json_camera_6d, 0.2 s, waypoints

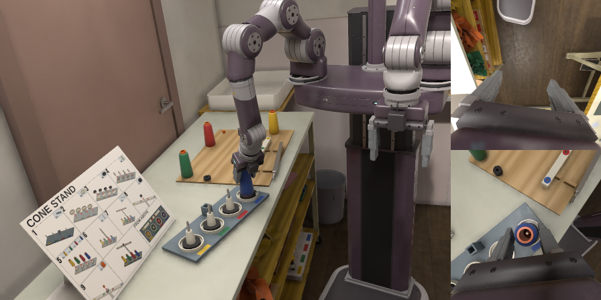R 65 87 1455, -8 61 79, 91 -29 31, 50. L 373 14 924, 14 90 42, 84 12 -53, 94. Base. Camera 795, -13 -90 -42
{"right": {"position": [0.065, 0.087, 1.455], "rotation": [-0.418, -0.740, 0.527, 0.905, -0.291, 0.310], "gripper": 0.050}, "left": {"position": [0.373, 0.014, 0.924], "rotation": [0.524, -0.424, 0.739, 0.841, 0.120, -0.528], "gripper": 0.094}, "base": [0.000, 0.000, 0.000]}

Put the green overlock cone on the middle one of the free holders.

{"right": {"position": [0.063, 0.078, 1.451], "rotation": [-0.417, -0.740, 0.528, 0.905, -0.290, 0.310], "gripper": 0.050}, "left": {"position": [0.374, 0.014, 0.924], "rotation": [0.524, -0.423, 0.739, 0.841, 0.120, -0.528], "gripper": 0.094}, "base": [0.000, 0.000, 0.001]}
